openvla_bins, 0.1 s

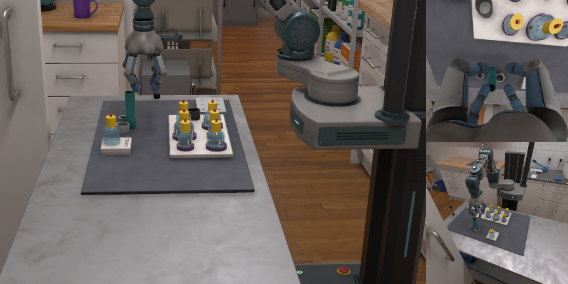R -197 -169 1981, -2 93 37, -59 29 -75, 53, tips 0 -36 157, 36 0 157, 0 36 157, -36 0 157. Camera 743, 2 -93 -38

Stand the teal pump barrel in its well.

119 129 130 128 128 128 85 128 128 128 128 128 128 128 128 128 128 128 128
